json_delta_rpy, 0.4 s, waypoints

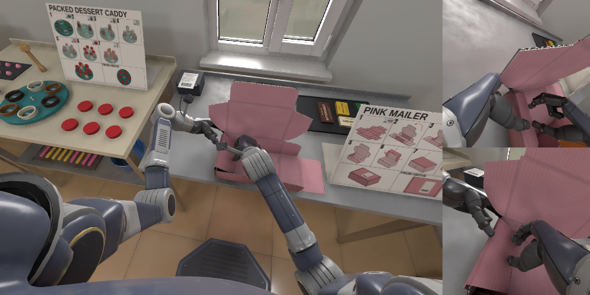R 477 27 829, 13 33 -94, 99 -14 9, 31, tips 15 24 125, 24 70 125, 6 70 125, -10 41 66, -22 39 59. L 526 83 841, -38 -84 -38, -88 20 42, 82, tips 15 1 124, 24 -95 125, 6 -95 125, -10 -41 66, -21 -39 59. Base. Head 10 57. Camera 102 13 1429, 54 10 -84, 18 -98 0

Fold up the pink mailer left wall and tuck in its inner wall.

{"right": {"position": {"x": 0.0, "y": 0.2, "z": -0.9}, "grip": 0.33, "thumb": {"thumb_x": 0.0, "thumb_y": -1.2, "thumb_z": -1.0}, "index": {"index_x": -0.5, "index_y": 0.1, "index_z": -0.3}, "middle": {"middle_x": 0.7, "middle_y": -0.3, "middle_z": 0.0}, "ring": {"ring_x": 0.3, "ring_y": -0.4, "ring_z": -0.5}, "little": {"little_x": 0.2, "little_y": 0.0, "little_z": 0.1}}, "left": {"position": {"x": -6.0, "y": 8.8, "z": -7.4}, "rotation": {"roll": -2.5, "pitch": -10.9, "yaw": -7.8}, "grip": 0.97, "thumb": {"thumb_x": 0.0, "thumb_y": 5.4, "thumb_z": 0.0}, "index": {"index_x": 0.0, "index_y": -6.0, "index_z": 0.0}, "middle": {"middle_x": 0.0, "middle_y": -5.9, "middle_z": 0.0}, "ring": {"ring_x": 0.0, "ring_y": 0.0, "ring_z": -0.7}, "little": {"little_x": 0.2, "little_y": 0.0, "little_z": 0.1}}, "base": {"forward": -0.2, "left": -0.1, "turn_left": 0.0}}
